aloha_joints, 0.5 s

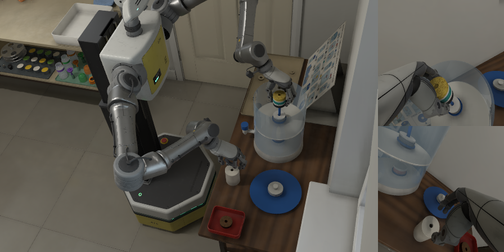R joints 52 79 -61 128 -135 65 -108, 513 -278 887, 3 0 -100, 100 0 3, 58, tips 13 14 134, 25 87 136, 6 87 136, -11 43 71. L joints 113 39 -110 113 59 -53 116, 657 -41 1040, 2 -16 -99, -100 0 -2, 42, tips 14 -20 134, 26 -79 135, 7 -79 135, -11 -47 60. Torso joints 699. Base. Camera 866 -1249 2382, -30 57 -76, 94 32 -13
[1.971, 0.688, -1.920, 1.968, 1.028, -0.924, 2.030, 0.41, 0.014, -0.020, 0.134, 0.026, -0.079, 0.135, 0.007, -0.079, 0.135, -0.011, -0.047, 0.060, 0.911, 1.386, -1.063, 2.240, -2.357, 1.134, -1.892, 0.55, 0.013, 0.014, 0.134, 0.025, 0.087, 0.136, 0.006, 0.087, 0.136, -0.011, 0.043, 0.071, 0.699, 0.000, 0.000, 0.000]

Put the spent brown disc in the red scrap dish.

[1.962, 0.678, -1.938, 1.967, 0.999, -0.915, 2.056, 0.26, 0.013, -0.033, 0.132, 0.025, -0.074, 0.134, 0.007, -0.073, 0.134, -0.011, -0.046, 0.060, 0.912, 1.387, -1.063, 2.241, -2.356, 1.135, -1.892, 0.56, 0.013, 0.014, 0.134, 0.025, 0.087, 0.136, 0.006, 0.087, 0.136, -0.011, 0.043, 0.071, 0.698, 0.000, 0.000, 0.000]
